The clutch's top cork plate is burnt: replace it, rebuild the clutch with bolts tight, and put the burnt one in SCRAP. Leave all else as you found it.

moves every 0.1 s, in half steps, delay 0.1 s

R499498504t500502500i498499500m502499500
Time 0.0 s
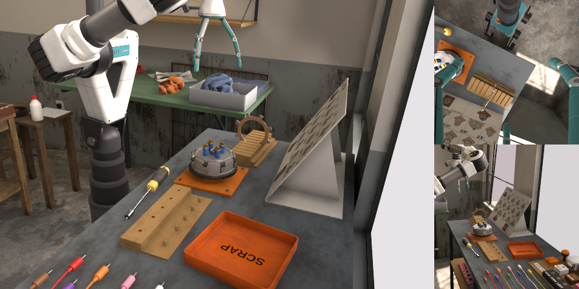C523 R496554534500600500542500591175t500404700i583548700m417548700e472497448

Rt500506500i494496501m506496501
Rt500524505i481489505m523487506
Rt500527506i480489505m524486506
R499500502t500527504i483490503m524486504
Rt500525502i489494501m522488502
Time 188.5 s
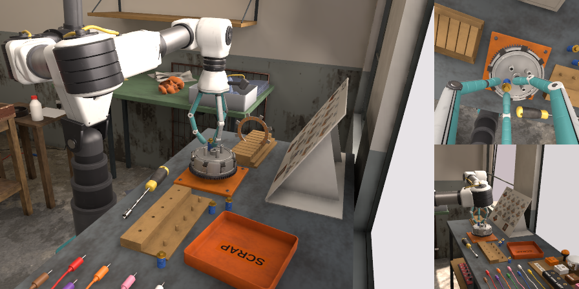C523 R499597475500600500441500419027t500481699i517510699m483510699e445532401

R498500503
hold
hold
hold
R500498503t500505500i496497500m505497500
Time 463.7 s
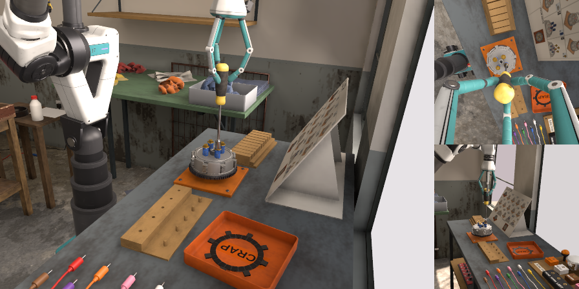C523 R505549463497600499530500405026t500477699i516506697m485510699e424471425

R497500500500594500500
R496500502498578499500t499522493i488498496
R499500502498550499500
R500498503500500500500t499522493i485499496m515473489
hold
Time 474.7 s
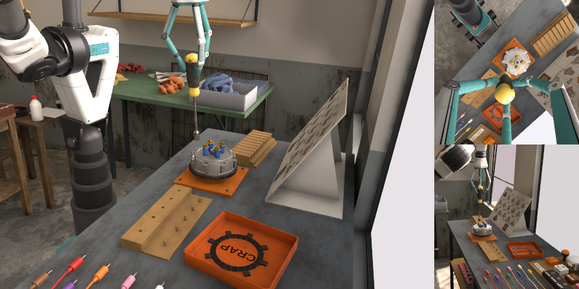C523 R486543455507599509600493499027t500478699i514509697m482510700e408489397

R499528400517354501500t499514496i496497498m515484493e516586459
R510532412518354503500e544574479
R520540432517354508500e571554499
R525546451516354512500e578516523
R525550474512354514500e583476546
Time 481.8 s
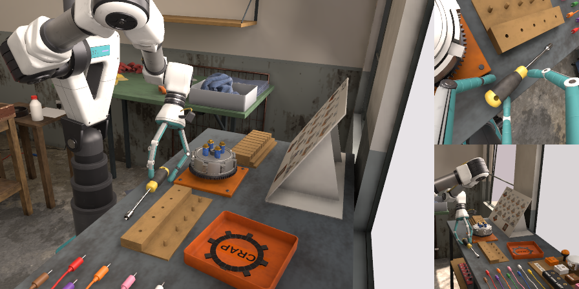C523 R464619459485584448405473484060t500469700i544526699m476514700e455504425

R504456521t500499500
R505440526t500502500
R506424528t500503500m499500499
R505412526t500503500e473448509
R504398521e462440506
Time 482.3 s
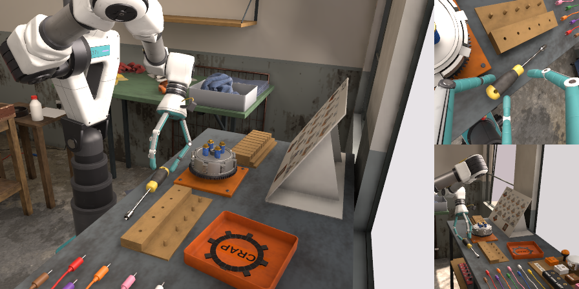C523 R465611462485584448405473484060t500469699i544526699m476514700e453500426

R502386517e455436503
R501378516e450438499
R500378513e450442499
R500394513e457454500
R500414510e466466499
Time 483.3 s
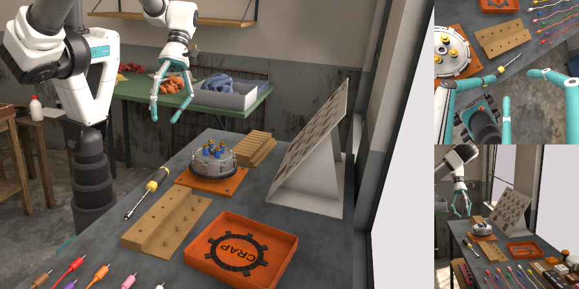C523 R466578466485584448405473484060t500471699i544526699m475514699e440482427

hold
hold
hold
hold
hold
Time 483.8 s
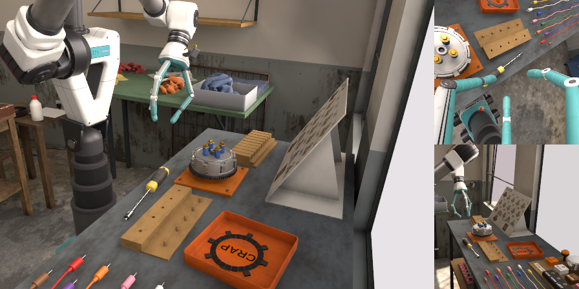C523 R466578466485584448405473484060t500471699i544526699m475514699e440482428

hold
hold
hold
hold
hold
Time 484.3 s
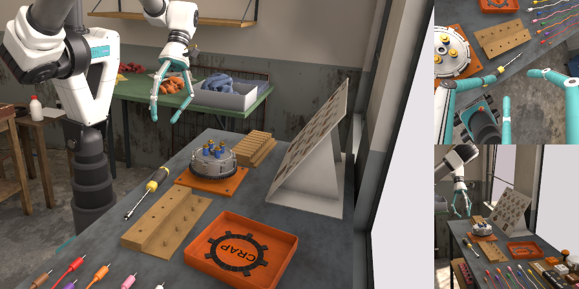C523 R466578466485584448405473484060t500471699i544526699m475514699e440482428

done
